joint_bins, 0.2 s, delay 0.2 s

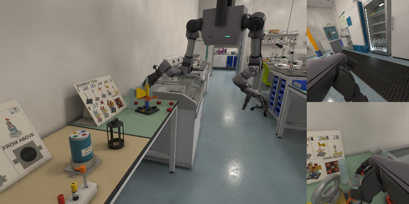R joints -9 9 104 -34 -84 126, 397 -444 982, 51 -14 -85, -36 -93 -6, 21, tips 15 20 124, 22 68 125, 5 45 63, -12 42 56, -28 40 51. L joints -29 4 122 134 67 -82, 325 315 931, 44 12 -89, -16 -96 -21, 96, tips 15 12 123, 26 -105 124, 5 -106 125, -16 -106 122, -40 -102 103. Torso joints 629. Base. Camera 1521 394 1284, -79 -54 -29, -57 82 0

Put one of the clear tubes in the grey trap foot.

128 128 127 128 129 129 17 127 121 130 129 135 131 128 128 128 128 129 128 128 128 128 128 128 128 128 128 128 255 128 128 128 128 128 128 128 128 128 128 128 128 128 128 128 128 128 128 128
